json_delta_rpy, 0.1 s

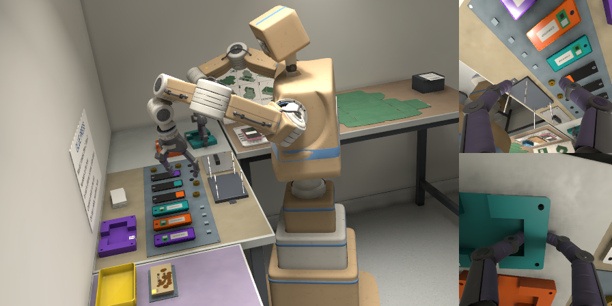R 482 -348 16, 0 1 -100, -48 88 1, 25, tips 0 -21 145, 0 20 146. L 372 293 173, -6 -24 -97, 97 -23 0, 69, tips 0 43 146, 0 -42 147. Base. Camera -118 1620 810, 22 -89 -39, -97 -19 -12

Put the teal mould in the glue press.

{"right": {"position": {"x": 0.0, "y": 0.5, "z": 2.7}, "grip": 0.08}, "left": {"grip": 0.55}}
